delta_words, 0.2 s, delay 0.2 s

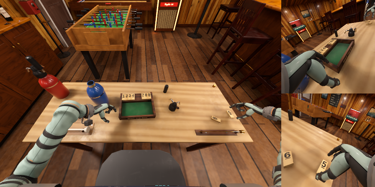R 588 537 258, -41 91 0, 0 0 100, 41, tips 13 3 105, 13 77 106, 5 37 62. L -162 490 215, 38 91 -18, -43 0 -90, 37, tips 13 -5 104, 13 -73 105, 5 -37 62. Base. Head 0 46. Camera 581, 0 80 60, 100 0 0

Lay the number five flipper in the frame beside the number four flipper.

R left 1 down 23 away 1 ccw 1 open 1t500500500i500500500m500500499 L right 0t500500500i500500500m500500499 B500500500 E500500
